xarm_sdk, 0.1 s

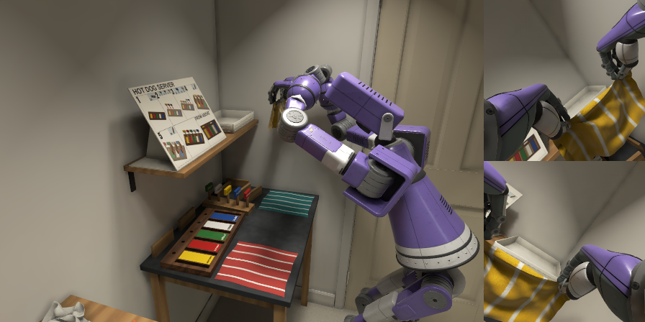R 632 -216 566, 49 10 -87, 85 17 50, 0, tips 16 42 123, 22 53 126, 4 52 124, -12 48 122. L 578 -53 567, 49 0 -87, -87 0 -49, 0, tips 16 -42 122, 20 -57 125, 4 -56 124, -12 -53 122. Base. Camera -155 1137 792, 58 -74 -34, -79 -61 -2
right.set_servo_cartesian([631.8, -216.1, 566.0, 150.3, -0.1, 101.3])
right.set_gripper_position(0)
right.move_thumb(15.9, 41.6, 123.1)
right.move_index(22.3, 53.3, 125.6)
right.move_middle(4.3, 52.0, 124.4)
right.move_ring(-12.3, 48.0, 121.9)
left.set_servo_cartesian([577.7, -52.6, 567.2, -150.4, 0.0, -89.8])
left.set_gripper_position(0)
left.move_thumb(15.6, -42.2, 122.2)
left.move_index(20.3, -56.5, 124.7)
left.move_middle(3.8, -56.3, 124.2)
left.move_ring(-12.4, -52.5, 121.9)
base.move(0.0, 0.0, 0.0)

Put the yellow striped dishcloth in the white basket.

right.set_servo_cartesian([633.8, -220.9, 571.0, 149.9, -0.1, 100.8])
right.move_thumb(17.0, 57.5, 116.1)
right.move_index(20.3, 41.1, 120.6)
right.move_middle(4.5, 48.8, 123.0)
left.set_servo_cartesian([579.5, -56.4, 572.3, -150.0, 0.1, -90.3])
left.move_thumb(16.8, -54.1, 116.9)
left.move_index(20.3, -47.0, 121.2)
left.move_middle(4.0, -53.4, 122.9)
